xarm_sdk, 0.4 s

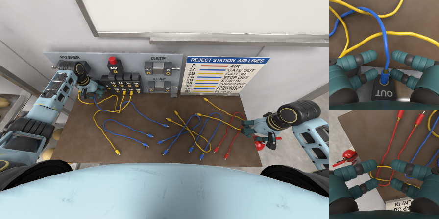R 288 -386 131, 0 0 -100, 29 96 0, 20, tips 19 -18 109, 19 18 109, -19 18 109, -19 -18 109. L 520 410 69, 2 0 -100, -12 99 0, 20, tips 18 18 109, 19 -18 109, -19 -18 109, -19 18 109. Base. Head 1 62. Camera 117 1 675, 47 1 -88, 2 -100 0
right.set_servo_cartesian([288.1, -385.8, 131.0, 179.9, 0.0, 163.1])
right.set_gripper_position(149)
right.move_thumb(18.6, -17.9, 109.1)
right.move_index(18.6, 17.9, 108.9)
right.move_middle(-18.6, 17.9, 108.9)
right.move_ring(-18.6, -17.8, 109.0)
left.set_servo_cartesian([519.8, 410.1, 68.5, 179.9, 1.4, -173.3])
left.set_gripper_position(150)
left.move_thumb(18.5, 17.7, 109.4)
left.move_index(18.6, -18.2, 109.1)
left.move_middle(-18.6, -18.1, 108.8)
left.move_ring(-18.6, 18.4, 109.2)
base.move(0.0, 0.0, 0.0)
head.move(1.3, 61.8)

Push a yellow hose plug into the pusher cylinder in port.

right.set_servo_cartesian([288.1, -385.9, 131.0, 179.9, 0.0, 163.1])
right.set_gripper_position(155)
right.move_thumb(18.6, -18.4, 108.6)
right.move_index(18.6, 18.2, 109.1)
right.move_middle(-18.6, 18.2, 109.1)
right.move_ring(-18.6, -18.3, 109.1)
left.set_servo_cartesian([480.3, 405.1, 110.8, 179.8, 1.4, -173.8])
left.set_gripper_position(152)
left.move_thumb(18.5, 17.6, 109.5)
left.move_index(18.6, -18.0, 109.0)
left.move_middle(-18.6, -18.2, 108.6)
left.move_ring(-18.6, 18.1, 109.0)
base.move(0.1, 0.1, 0.0)
